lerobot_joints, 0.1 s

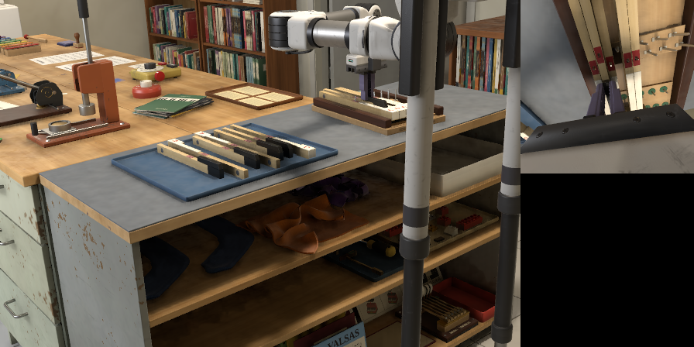R joints -16 90 92 97 90 88 105, 684 -286 80, -1 -1 -100, -11 -99 1, 10. Torso joints 641. Camera -723 1136 573, 76 -56 -34, -61 -79 -5
{"j1.pos": -16.1, "j2.pos": 89.5, "j3.pos": 92.1, "j4.pos": 97.4, "j5.pos": 90.4, "j6.pos": 87.7, "j7.pos": 105.0, "grip.pos": 9, "t1.pos": 641.0}

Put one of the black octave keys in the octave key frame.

{"j1.pos": -16.1, "j2.pos": 89.2, "j3.pos": 92.5, "j4.pos": 97.3, "j5.pos": 90.8, "j6.pos": 87.3, "j7.pos": 105.0, "grip.pos": 23, "t1.pos": 641.0}
